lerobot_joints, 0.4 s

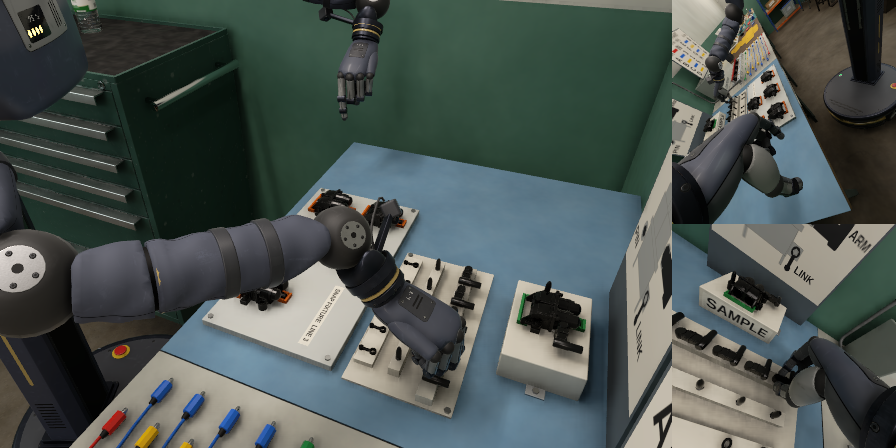R joints 40 37 -53 74 15 -59 71, 658 -316 20, 12 3 -99, 87 -49 9, 1, tips 15 36 124, 16 59 125, 7 44 68, -10 40 59, -21 40 54. L joints 75 42 -89 53 123 -84 -106, 570 296 121, 0 0 -100, 35 94 0, 45, tips 15 -6 124, 15 -88 126, 6 -44 74, -10 -40 66, -22 -39 60. Torso joints 769. Base. Camera 533 -740 552, 0 81 -59, 100 -1 -2
{"right_j1.pos": 40.5, "right_j2.pos": 36.7, "right_j3.pos": -52.6, "right_j4.pos": 74.4, "right_j5.pos": 15.4, "right_j6.pos": -58.6, "right_j7.pos": 71.4, "right_grip.pos": 1, "right_thumb_x.pos": 15.1, "right_thumb_y.pos": 35.7, "right_thumb_z.pos": 124.2, "right_index_x.pos": 15.7, "right_index_y.pos": 58.9, "right_index_z.pos": 125.0, "right_middle_x.pos": 6.7, "right_middle_y.pos": 44.1, "right_middle_z.pos": 67.6, "right_ring_x.pos": -9.5, "right_ring_y.pos": 39.8, "right_ring_z.pos": 59.5, "right_little_x.pos": -21.2, "right_little_y.pos": 39.6, "right_little_z.pos": 54.3, "left_j1.pos": 75.0, "left_j2.pos": 41.7, "left_j3.pos": -88.5, "left_j4.pos": 52.9, "left_j5.pos": 122.9, "left_j6.pos": -84.4, "left_j7.pos": -105.6, "left_grip.pos": 47, "left_thumb_x.pos": 15.2, "left_thumb_y.pos": -5.8, "left_thumb_z.pos": 124.4, "left_index_x.pos": 15.0, "left_index_y.pos": -87.7, "left_index_z.pos": 125.6, "left_middle_x.pos": 6.2, "left_middle_y.pos": -43.5, "left_middle_z.pos": 74.0, "left_ring_x.pos": -9.7, "left_ring_y.pos": -40.2, "left_ring_z.pos": 66.0, "left_little_x.pos": -21.7, "left_little_y.pos": -39.0, "left_little_z.pos": 59.6, "t1.pos": 768.5, "forward.pos": 0.0, "left.pos": 0.0, "turn_left.pos": 0.0}

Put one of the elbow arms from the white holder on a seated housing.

{"right_j1.pos": 41.3, "right_j2.pos": 38.6, "right_j3.pos": -52.3, "right_j4.pos": 78.9, "right_j5.pos": 16.8, "right_j6.pos": -62.3, "right_j7.pos": 71.2, "right_grip.pos": 0, "right_thumb_x.pos": 16.1, "right_thumb_y.pos": 46.6, "right_thumb_z.pos": 120.7, "right_index_x.pos": 17.4, "right_index_y.pos": 49.6, "right_index_z.pos": 121.6, "right_middle_x.pos": 6.7, "right_middle_y.pos": 44.2, "right_middle_z.pos": 63.6, "right_ring_x.pos": -10.5, "right_ring_y.pos": 41.5, "right_ring_z.pos": 56.0, "right_little_x.pos": -21.2, "right_little_y.pos": 40.8, "right_little_z.pos": 51.6, "left_j1.pos": 74.9, "left_j2.pos": 41.7, "left_j3.pos": -88.5, "left_j4.pos": 53.0, "left_j5.pos": 122.9, "left_j6.pos": -84.3, "left_j7.pos": -105.6, "left_grip.pos": 47, "left_thumb_x.pos": 15.2, "left_thumb_y.pos": -5.5, "left_thumb_z.pos": 124.4, "left_index_x.pos": 15.0, "left_index_y.pos": -88.1, "left_index_z.pos": 125.6, "left_middle_x.pos": 6.2, "left_middle_y.pos": -43.2, "left_middle_z.pos": 73.3, "left_ring_x.pos": -9.8, "left_ring_y.pos": -40.1, "left_ring_z.pos": 65.9, "left_little_x.pos": -21.5, "left_little_y.pos": -39.1, "left_little_z.pos": 59.7, "t1.pos": 769.0, "forward.pos": 0.0, "left.pos": 0.0, "turn_left.pos": 0.0}
